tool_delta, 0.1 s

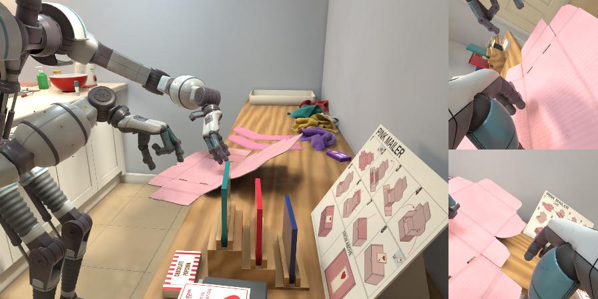R -186 361 978, 32 95 -8, 91 -33 -25, 52, tips 22 9 153, 22 109 154, 9 54 93. L -6 429 1216, 48 86 -17, 20 8 98, 82, tips 22 -7 154, 30 -109 155, 6 -110 155. Base. Camera 476, 0 32 95, 100 1 0

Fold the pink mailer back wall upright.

R509460526499499502491t500508500i500491500m500500498 L501513498503482497500t500500500i500500500m500500500
